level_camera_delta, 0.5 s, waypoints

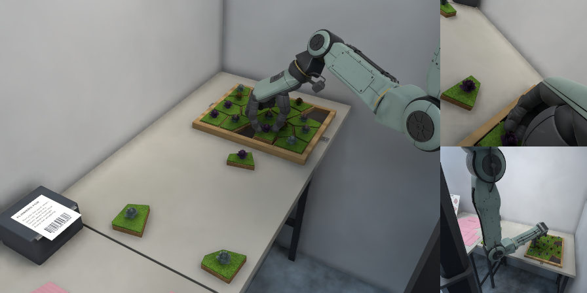R 139 615 934, 0 100 0, -99 0 17, 25, tips 20 32 149, 31 77 150, 8 76 150, -14 50 69. Base. Camera 671, 1 59 80, 100 -2 0

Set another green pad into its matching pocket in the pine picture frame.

R500511500500500500485t501507498i499496499m500497498r500500500
